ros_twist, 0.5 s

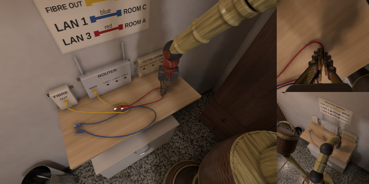R 504 253 30, 5 -1 -100, -26 -96 0, 3. Camera 56 468 624, 62 -9 -78, -17 -99 -1

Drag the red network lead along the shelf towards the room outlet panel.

twist: {linear: {x: 0.070, y: -0.133, z: 0.000}, angular: {x: 0.00, y: -0.01, z: 0.47}}
gripper: {position: 0.000}
